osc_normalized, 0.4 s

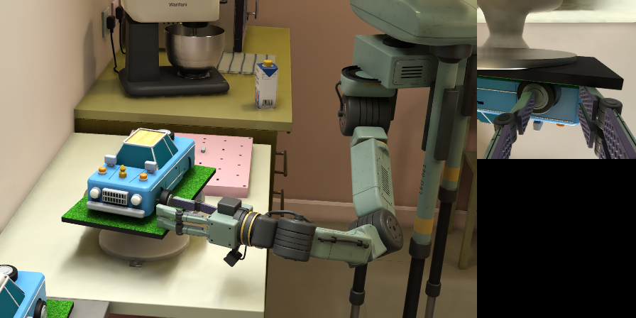R 780 342 989, 74 -67 -1, 67 74 -5, 50. Base. Camera 1088 1668 1662, -29 -88 -38, -96 29 5

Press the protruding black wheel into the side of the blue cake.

[0.012, -0.026, -0.016, 0.012, 0.013, 0.268, 0.17, 0.000, 0.000, 0.000]
